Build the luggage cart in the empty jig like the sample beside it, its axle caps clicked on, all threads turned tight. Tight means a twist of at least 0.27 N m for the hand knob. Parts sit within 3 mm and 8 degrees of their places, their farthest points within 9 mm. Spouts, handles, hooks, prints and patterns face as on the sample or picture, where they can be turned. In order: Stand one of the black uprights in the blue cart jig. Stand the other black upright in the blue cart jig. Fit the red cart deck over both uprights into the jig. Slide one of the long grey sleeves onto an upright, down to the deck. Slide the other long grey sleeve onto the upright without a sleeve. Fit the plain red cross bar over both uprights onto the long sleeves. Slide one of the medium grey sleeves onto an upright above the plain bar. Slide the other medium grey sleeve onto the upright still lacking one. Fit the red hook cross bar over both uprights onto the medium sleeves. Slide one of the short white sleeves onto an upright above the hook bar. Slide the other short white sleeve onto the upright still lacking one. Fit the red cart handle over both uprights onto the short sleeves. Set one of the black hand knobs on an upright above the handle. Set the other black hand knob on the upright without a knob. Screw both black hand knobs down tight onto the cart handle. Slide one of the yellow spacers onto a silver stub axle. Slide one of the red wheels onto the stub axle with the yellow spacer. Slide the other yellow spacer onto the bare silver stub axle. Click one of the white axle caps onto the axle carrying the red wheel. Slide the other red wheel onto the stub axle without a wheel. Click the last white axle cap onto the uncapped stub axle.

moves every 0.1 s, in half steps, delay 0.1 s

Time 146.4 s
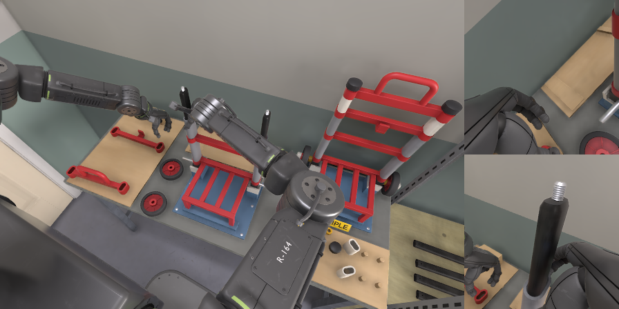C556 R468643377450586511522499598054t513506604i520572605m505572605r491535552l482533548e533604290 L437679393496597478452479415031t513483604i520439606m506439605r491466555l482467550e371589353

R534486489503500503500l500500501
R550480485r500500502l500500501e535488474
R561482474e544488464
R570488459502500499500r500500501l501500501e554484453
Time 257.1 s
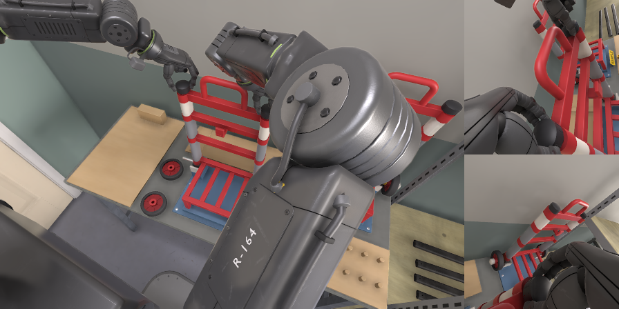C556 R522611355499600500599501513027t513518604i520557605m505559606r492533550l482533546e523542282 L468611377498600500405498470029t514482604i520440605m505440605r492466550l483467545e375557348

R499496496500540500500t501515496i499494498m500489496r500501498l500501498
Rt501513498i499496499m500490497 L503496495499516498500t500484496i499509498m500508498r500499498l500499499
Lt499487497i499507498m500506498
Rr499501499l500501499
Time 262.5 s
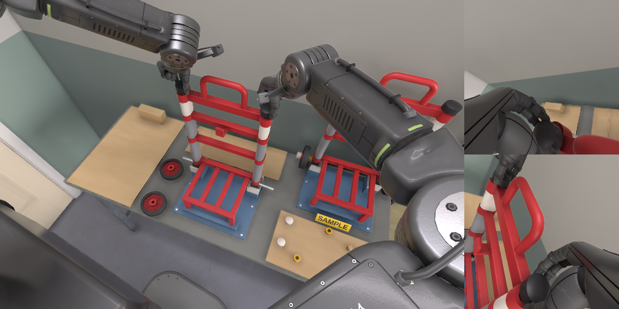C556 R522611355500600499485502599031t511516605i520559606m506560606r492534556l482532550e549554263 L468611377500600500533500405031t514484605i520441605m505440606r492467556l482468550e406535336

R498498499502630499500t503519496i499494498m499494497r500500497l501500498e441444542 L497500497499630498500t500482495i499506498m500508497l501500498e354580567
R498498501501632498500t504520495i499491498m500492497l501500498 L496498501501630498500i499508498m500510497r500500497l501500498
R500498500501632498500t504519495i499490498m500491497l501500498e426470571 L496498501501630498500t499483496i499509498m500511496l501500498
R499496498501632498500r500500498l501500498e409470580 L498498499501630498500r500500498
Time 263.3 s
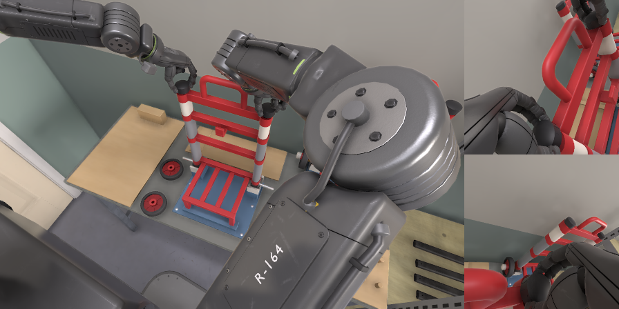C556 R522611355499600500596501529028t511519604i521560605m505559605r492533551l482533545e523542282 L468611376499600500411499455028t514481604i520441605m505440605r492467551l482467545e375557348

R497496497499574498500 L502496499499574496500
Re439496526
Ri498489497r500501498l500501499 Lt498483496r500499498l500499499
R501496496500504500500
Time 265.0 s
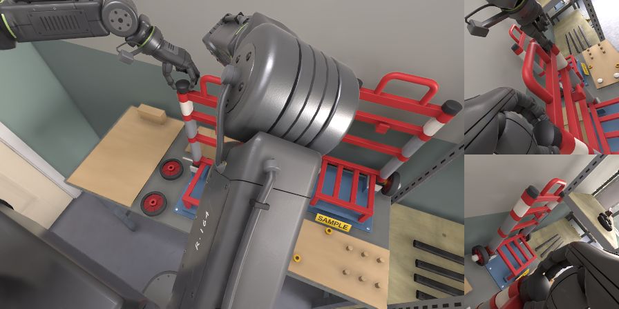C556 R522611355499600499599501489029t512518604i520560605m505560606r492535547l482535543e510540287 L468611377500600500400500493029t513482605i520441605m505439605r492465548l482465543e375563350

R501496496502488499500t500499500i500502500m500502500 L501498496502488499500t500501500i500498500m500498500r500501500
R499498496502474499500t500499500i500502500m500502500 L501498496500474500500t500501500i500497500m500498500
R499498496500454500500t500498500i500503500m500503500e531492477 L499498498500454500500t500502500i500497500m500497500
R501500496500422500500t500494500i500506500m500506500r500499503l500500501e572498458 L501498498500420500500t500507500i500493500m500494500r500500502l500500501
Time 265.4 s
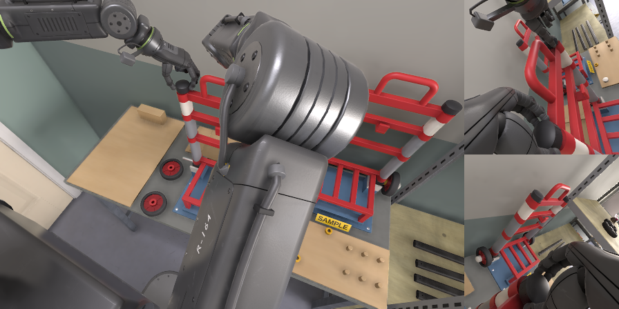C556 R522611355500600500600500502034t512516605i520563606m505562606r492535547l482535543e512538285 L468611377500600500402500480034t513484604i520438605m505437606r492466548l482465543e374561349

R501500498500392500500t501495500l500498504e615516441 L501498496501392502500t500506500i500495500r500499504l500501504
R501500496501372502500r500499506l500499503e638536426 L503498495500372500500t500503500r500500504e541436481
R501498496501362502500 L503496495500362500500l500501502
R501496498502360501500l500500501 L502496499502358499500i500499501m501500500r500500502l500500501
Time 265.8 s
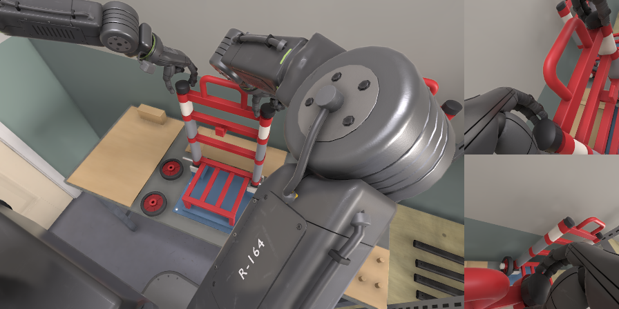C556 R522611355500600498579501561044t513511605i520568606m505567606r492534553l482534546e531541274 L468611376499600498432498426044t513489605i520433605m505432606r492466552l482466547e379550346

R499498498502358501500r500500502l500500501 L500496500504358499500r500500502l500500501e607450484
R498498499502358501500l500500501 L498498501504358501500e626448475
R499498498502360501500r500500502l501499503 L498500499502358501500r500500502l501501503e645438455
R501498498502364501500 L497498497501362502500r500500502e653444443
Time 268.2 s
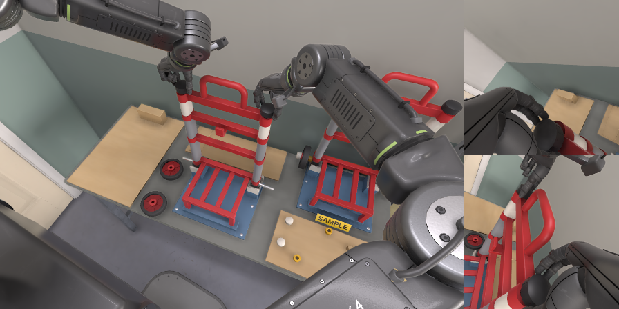C556 R522611355500600500446500584040t513513605i520566606m505565606r492534556l482532550e552565264 L468611377500600500568500427039t513487605i520435606m506435606r492466555l482467550e419536333

R498498499499542498500t500505500i500494500m500494500 L498500499500542500500t500496500i500507500m500506500
R498498499499574498500t500504500i500494500m500494500 L496500499500574500500t500496500i500507500m500506500e438494516
R495498497499600498500t500500499i500494500m500499499 L496498499499600498500t500499499i499503499m500501499
R495498497500618500500t500503499i499498499m500497498 L498500499499620498500t500492498i499504498m500502498r500500499l500500499e380522546
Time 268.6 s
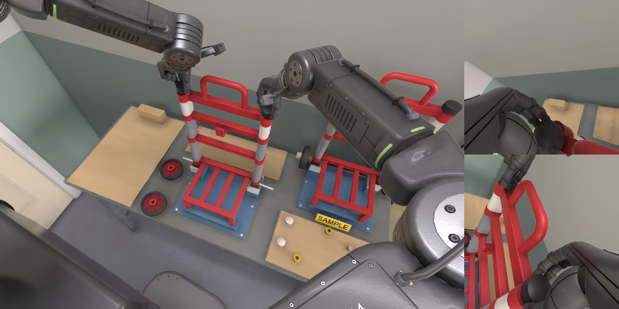C556 R522611355501600499477501597031t512516605i521559606m505560606r492534556l482532550e550558262 L468611377499600499540500408031t513485605i520441606m505441606r492466555l482467550e411535334

R498498499502626499500t501511498i499496499m500493498r500500498l500501499 L499500496499628498500t500484497i499507498m500504498r500500497l500500498e358560566
R500498500502630499500t502518496i499494498m500489497l500500498e443448544 L499500498499630498500t500481496i499509498m500507498e352592574
R500496500502632499500t502519495i499493498m499488496r500500497 L498498501501630498500i499510498l501500498e361600561
R500498500502632499500t502518496i499493498l501500498 L496498501501630498500i499512497m499508498r500500498l501500498
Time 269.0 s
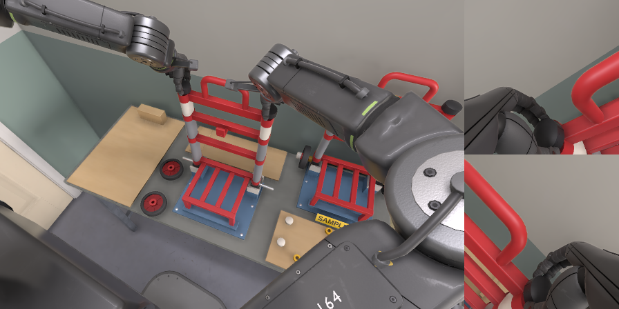C556 R522611355500600498545501590028t512518604i520557605m505560606r492534554l482533548e542547267 L468611377499600499470499404028t513482604i520440606m506441605r492466553l482467548e389545344

R501496498502632499500m499487496r500500498l501501498e413472577 L498498499501630498500r500500498
R501496496501632498500r500500498e400476582 L497498497499630498500t501483496r500500498l500500498
R498498494499632498500m500488496r500500498l500500498e393484582 L499498496499628498500
R498498494499622498500e382486577 L499498498499620496500r500500498l500500498
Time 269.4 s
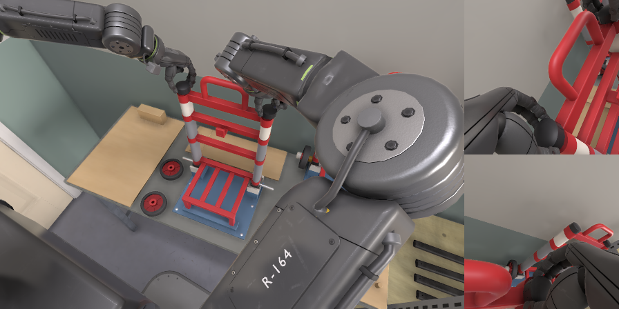C556 R522611355499600499593501537028t513518604i520557605m505560606r492534551l483533546e527543279 L468611376498600499415498448028t513482604i521441605m505442605r492466551l483467546e376556348

R498498494499606498500r499500498l500500498e375484566 L500498500499606496500
R499496496501572498500 L501498498499574496500
Rr500500498e441496526 L501498496m501506498r499499498l500499499
hold
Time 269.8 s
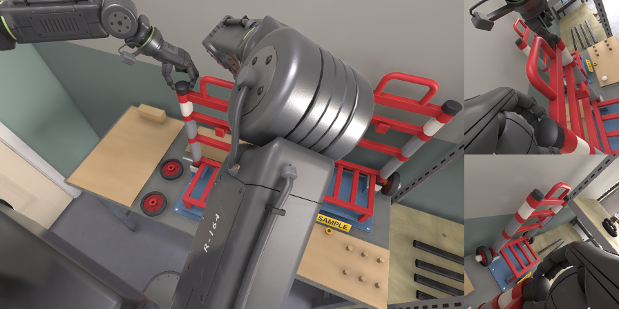C556 R522611356500600500600500490028t513518604i520557605m505560606r492534549l482533544e512540287 L467611377500600500400500492028t513482604i521441605m505442605r492466549l482467544e375564351

R500498494500504500500
Rr500501499l500501499
hold
hold
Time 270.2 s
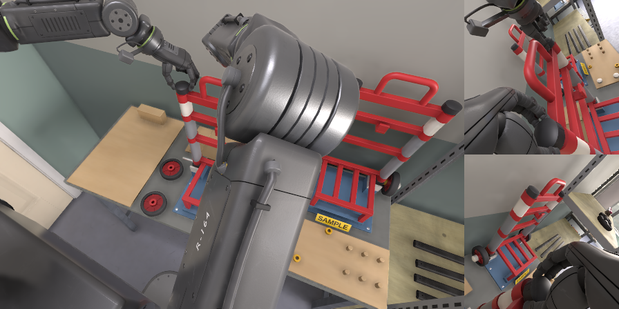C556 R522611355500600500599500488028t513518604i520557605m505560606r492534548l482534543e510540287 L468611377500600499400500494028t513482604i521441605m506442605r491466548l482466544e375565351

hold
Rt500518496r499501499l500501500
R502496493 L502496493
hold
R502496493
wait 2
R503496495500498500500t500509498i499497499m500494498 L501496496500498500500t500491498i499506499m500503499
R501496496500494500500t500500499i500499500m500499500 L501496496500494500500t500499500i500501500m500501500
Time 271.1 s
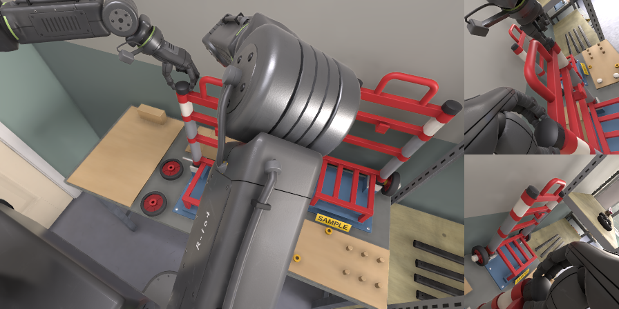C556 R522611355500600499599500489028t513518605i520557605m505560606r491535547l482535543e511540287 L468611377500600499400500494028t513482604i521441605m506442605r491466548l482466544e375565351

R501496496500492500500t500499500i500501500m500501500 L501496496500492500500t500501500i500499500m500499500
R500498494502488499500t500499500i500502500m500502500 L501498496502488499500t500501500i500498500m500498500
R500498494500474500500t500499500i500503500m500502500 L501498496502474499500t500501500i500498500m500498500
R501500496500454500500t500498500i500503500m500503500 L501498496500454500500t500502500i500497500m500497500
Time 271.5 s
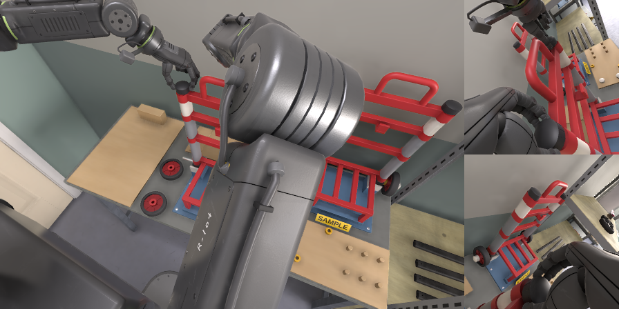C556 R522611355500600500600500493032t513516604i520559605m505562606r491535547l482535543e512539285 L468611377500600500401500489032t513485604i521439606m506440605r491466548l482466544e375564350

R501500496500420500500t500494500i500509500m500507499r500500502l500499502e570496459 L501498496501420502500t500507500i500493500m500493500r500500502l500500501
R501500496501392502500t500495500i500509500m500506499r500499503e606508439 L501498496501392502500t500505500i499494500m500493500r500501503l500501504
R501498496501370502500t500497500m500503499r501498504l501498504e636530427 L503498495501372502500t500503500
R501498498502362501500i500502500r500499505l500500503e641552422 L503498495502362499500t500499500r500500505
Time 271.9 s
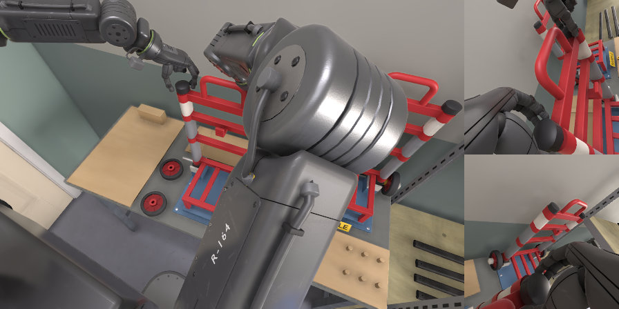C556 R522611355500600499593501536044t513511604i520568605m505568605r491535550l482534545e525539277 L467611377499600499415498448044t512490604i521433606m506433605r492466550l482467546e377554347

R501498498502360501500i500499500l500500503 L501496498502360499500t500499500
R499498498502360501500r500501503l500500502 L500498500504358499500l500500501
R499498498502358501500r500500502 L498498501504358499500r500500502l500500501e626450475
R499498498502360501500 L498500499502358501500l501500501e648436451
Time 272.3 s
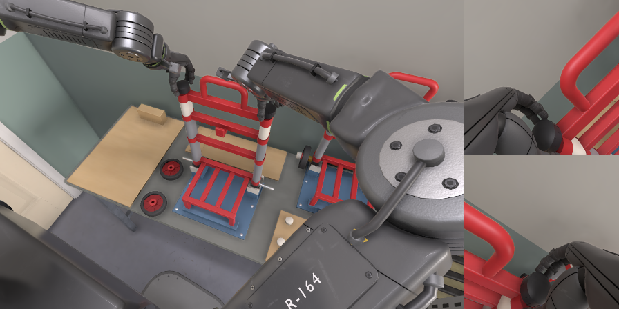C556 R522611355500600498541502591045t513510604i520568605m505568605r492534554l482534548e544548265 L468611376500600498475498403044t512489604i520432606m506432605r492466554l482467548e391545345

R501498498502364501500l500500501 L498498499502362501500l501500501e655438436
R501496498504372501500 L499494496503370503500l500500501e644462441
R501496498505396503500 L499494496502394501500l500500501e616482453
R498496499503424503500 L499496496501424502500e588494464
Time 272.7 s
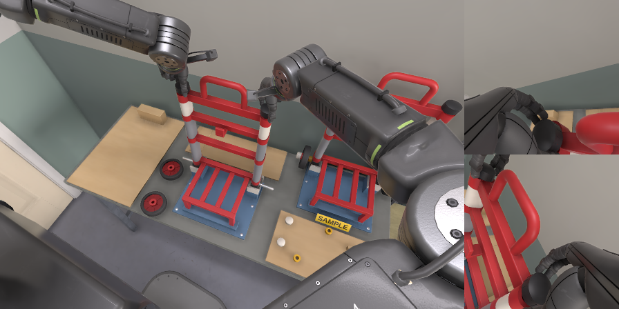C556 R522611355501600499469502595045t513510604i520568605m505568605r492534555l482534549e552561263 L468611377501600500547499412044t512489604i520432606m506432605r492466555l482467549e413537336

R496498499501456502500l501499500 L497498497500456500500
R494498500500478500500
Rl501499501
hold
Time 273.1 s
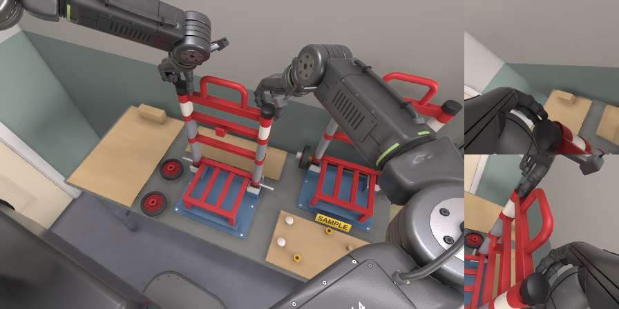C556 R522611355501600500445501584045t513510604i520568605m505568605r492534555l482533549e552565264 L468611377501600500569500427044t512489604i520432606m506432605r492466555l482467550e419536333

hold
hold
hold
hold
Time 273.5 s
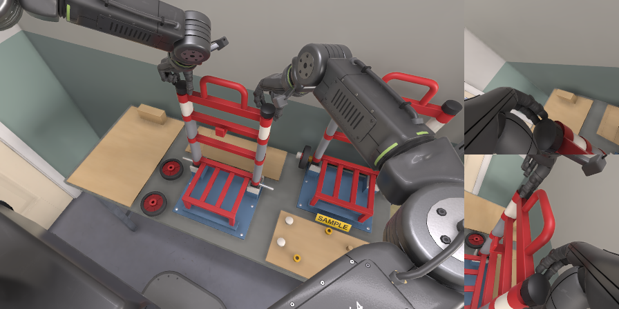C556 R522611355500600500445500583045t513510604i520568605m505568605r492534555l482532550e552565264 L468611376500600500569500427044t512489604i520432606m506432605r492466555l482467550e419536333

R494498500 L494500502
R494498502
hold
hold
R498500499
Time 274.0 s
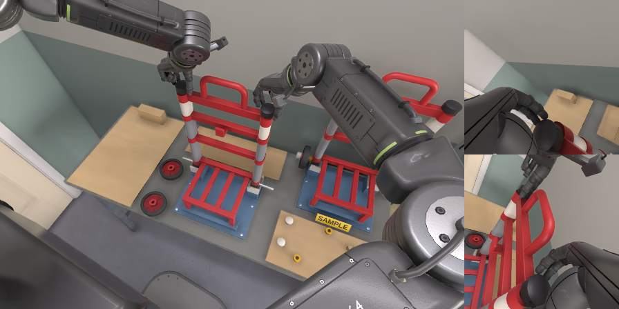C556 R522611355501600500445501583045t513510604i520568605m505568605r492534555l482532550e552565264 L468611377500600500569500427044t512489604i520432606m506432605r492466555l482467550e419536333

hold
hold
R497498497500504500500t500505500i500495500m500495500 L497498497500502500500t500495500i500506500m500505500
R498498499500508500500 L498498499500508500500
R498498499500524500500t500505500i500495500 L498498499500524500500t500495500i500506500m500505500
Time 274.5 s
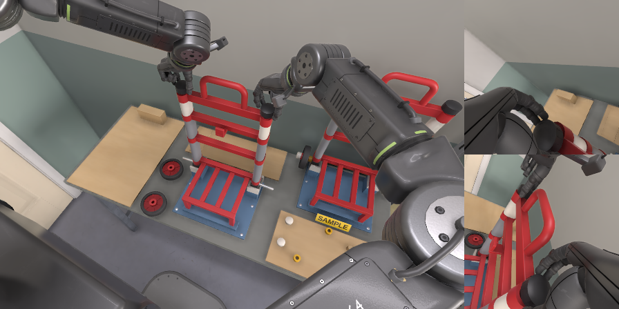C556 R522611355500600500446500584038t513514604i520564605m505564605r492534555l482532550e552565264 L468611377500600500568500427037t512486605i520436606m506436605r492466555l482467550e419536333

R498498499500542500500t499504500i500495500m501495500 L498500499500542500500t500496500i500507500m500505500
R497500497500572500500t499504500i500496500 L496500499500572500500t500496500i500507500m500505500e440494516
R495498497500600500500t500504500i500495500m500495500 L498498499500600500500t500501500i499502499m500505500
R495498497501618498500t501502500i499499500m500499500e453408508 L497498497500620500500t500496499i499503499m500501499e382520546
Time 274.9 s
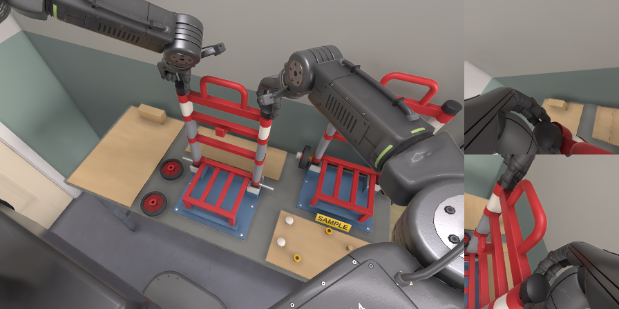C556 R522611355500600499476501597031t511516605i521560605m506560605r492534555l482532550e551559262 L468611377500600499541500409030t513484605i520442606m505440606r492466555l482467550e411535334

R496498499502628499500t503509498i499496499m500497499r500500499l500501499 L497500495499628498500t500489498i499505499m500503499r500500498l500499499e358558566
R498498501501630498500t503516496i498493498m500494497r500500497l500500498e439442545 L497500497501630498500t500481495i499509498m500506497l501500498e350592575
R498498501501632498500t504518495i499491498m499492497 L496498501501630498500t500482495i499510497m500508497r500500497l501500498e359600562
R500498500501632498500t503518496i499490498m499491497l501500498 L496498501501630498500i499511497m500510497l501500498
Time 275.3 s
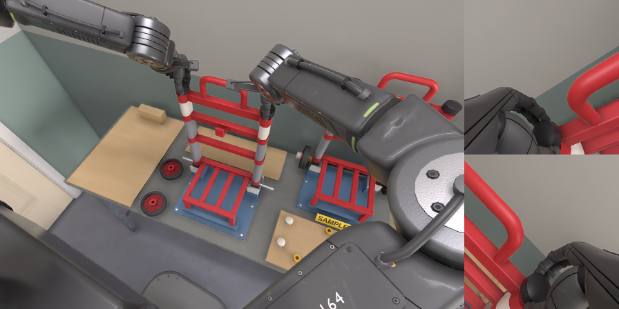C556 R522611355500600499545501589029t512519604i520560605m505560605r492534553l482533549e542547267 L468611376499600499471499404028t514481604i520442605m505440605r492466553l482467548e389545344

R499496498501632498500r500500498l501500498e411470577 L498498501501632498500t499483496r500500498l501500498
R499496496501632498500r500500498e400476582 L498498499501632498500m499509498r500500498l500500498
R499498496499630498500t504518496m500492498r500500498l500500498e391484582 L498498499501630498500r500500498l500500498
R499498496499622498500e380484577 L498498501501620496500
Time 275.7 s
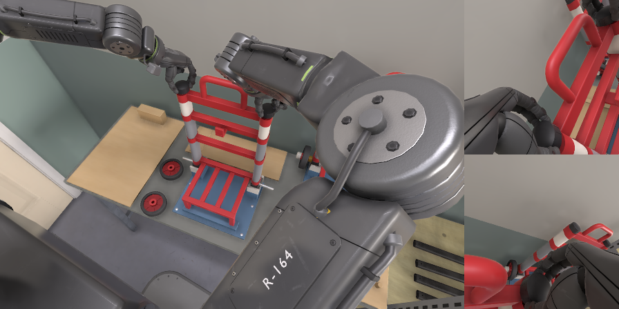C556 R522611355499600500589501546028t512518604i520560605m505559605r492533551l483533547e532544276 L468611376499600500420499440028t513482604i521443605m505441605r492467551l482467546e377554347

R499498496499608498500r500500498l500500498e371484567 L500498500499606496500r500500498l500499498
R497496497499574498500 L500498500499574496500
Re437496527
Rr500501498l500501499 Lr500499499l500499499
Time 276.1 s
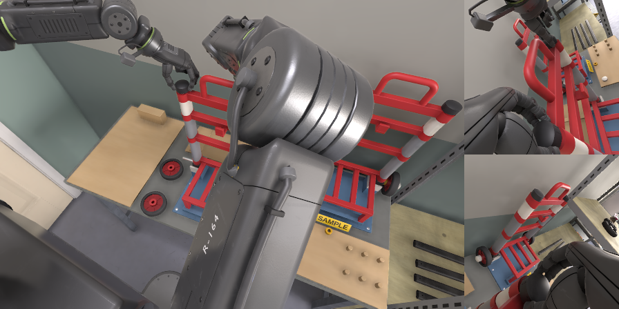C556 R522611355500600500600500490028t513518604i521560605m505559605r492533549l482533545e511540287 L468611377500600500400500492028t513482604i521443605m505440605r492467549l482466544e375564351

hold
hold
hold
R499498498500498500500t501509498i499495499m500496499 L499498498500498500500t500491498i499505499m500504498
R499498498500496500500t500499500i500499500m500499500 L499498498500494500500t500499500i500500501m500501500
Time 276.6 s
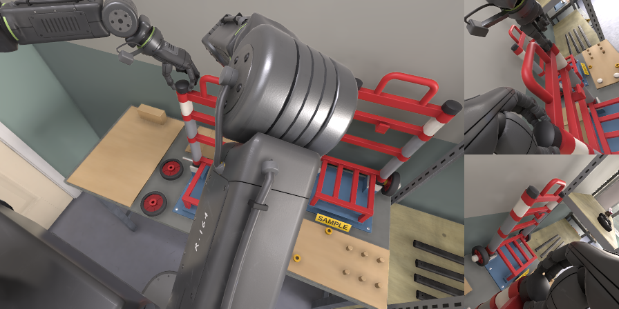C556 R522611355500600499599500489028t513518604i521560605m505559605r492534548l482534544e510540287 L468611377500600500400500494028t513482604i521443605m505441605r492466548l482465543e375565351

R501498496500492500500i500501500m500501500 L501498498500492500500t500501500i500499500m500499500
R501498496500488500500t500499500i500502500m500502500 L501498498500488500500t500501500i500499500m500498500
R501498496500474500500t500499500i500502500m500503500 L501498498500474500500t500502500i500498499m500498500
R499498498500454500500t500498500i500503500m500503500e535490476 L499498496500454500500t500502500i500497500m500497500
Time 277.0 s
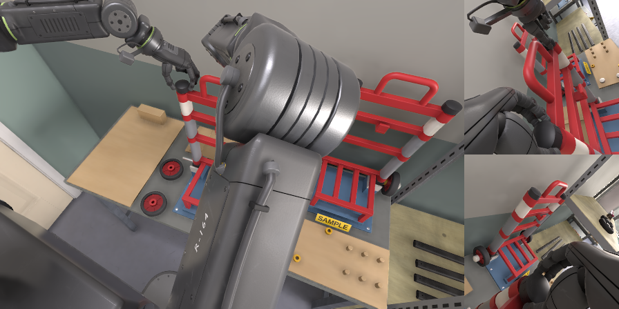C556 R522611355500600499600500492032t512516605i521562606m505561606r492534548l482534544e510540286 L468611377500600500400500490031t513484604i521441606m505439605r492466548l482465543e375564351

R499500498500420500500t500494500i500506500m500506500r500500503l500500501e574496458 L499500496501420502500t500507500i500491500m500494500r500500502l500500501
R499500496501392502500t500495500e616516438 L501498496501392502500t500505500i499490500r500502503l500502504
R501500496501370502500r500500506l500499504e640536426 L503498495500372500500t500503500i499493500r500501505
R503498495502362501500i499501500l500500503 L503496495502362499500i499499500l500501502
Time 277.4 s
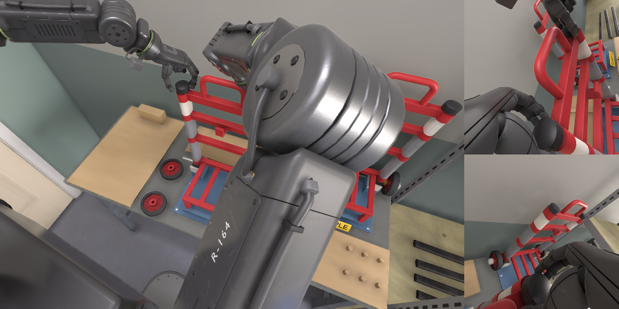C556 R521611355500600498596500528042t512512605i521567606m505566606r492534550l482534545e520538281 L467612377499600499410499456043t513489605i521433606m505433605r492466550l482466545e375557348

R503496497502360501500l500500502 L503496497502358499500t500499500r500500502l500500501
R499498498502360501500r500500502l500500501 L500496500504358499500m501500500r500500502l501500501
R498498499502358501500l500500501 L498498501502358499500e626450475
R498498499502360501500l501499502 L498498499502358501500l500500501e647436453
